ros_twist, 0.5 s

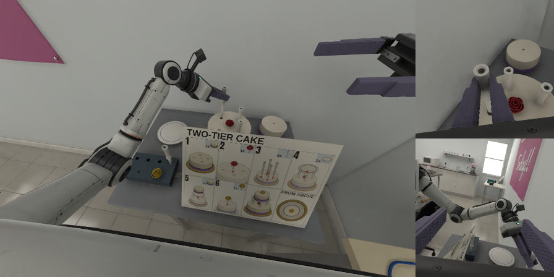R 440 -195 436, -5 100 -7, 100 6 4, 128. L 651 5 213, 50 -65 -57, -79 -61 -1, 15. Base. Camera 146 10 547, 63 8 -77, 13 -99 0

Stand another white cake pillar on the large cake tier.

right_twist: {linear: {x: 0.000, y: 0.000, z: 0.000}, angular: {x: 0.00, y: 0.00, z: 0.00}}
right_gripper: {position: 0.128}
left_twist: {linear: {x: 0.000, y: 0.000, z: -0.037}, angular: {x: 0.00, y: 0.00, z: 0.00}}
left_gripper: {position: 0.000}
cmd_vel: {linear: {x: 0.000, y: 0.000}, angular: {z: 0.000}}
